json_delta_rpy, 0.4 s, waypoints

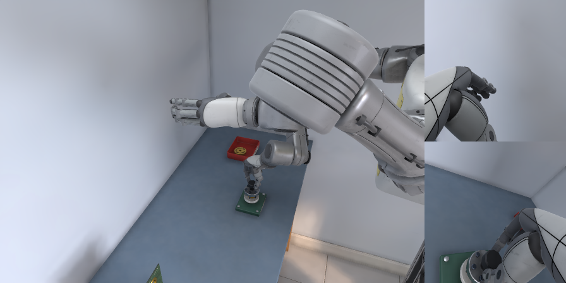R 519 -14 110, 0 0 -100, 88 -47 0, 16, tips 15 28 134, 16 73 136, 7 48 68, -11 47 60. L 550 255 570, 85 -47 -24, -49 -87 -4, 104, tips 9 10 133, 25 -112 135, 7 -113 135, -11 -113 131. Base. Camera 117 831 936, 47 -68 -56, -84 -55 -3

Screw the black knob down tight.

{"right": {"position": {"x": 0.2, "y": 0.4, "z": 0.4}, "rotation": {"roll": 0.1, "pitch": 0.0, "yaw": 37.5}, "grip": 0.18, "thumb": {"thumb_x": -0.3, "thumb_y": -2.6, "thumb_z": 0.1}, "index": {"index_x": 0.9, "index_y": 1.2, "index_z": -0.8}, "ring": {"ring_x": 0.0, "ring_y": 0.1, "ring_z": 0.0}}, "left": {"position": {"x": -0.2, "y": -0.2, "z": 0.2}, "rotation": {"roll": 0.1, "pitch": 0.1, "yaw": 0.0}}, "base": {"forward": -0.1, "left": 0.1, "turn_left": 0.0}}
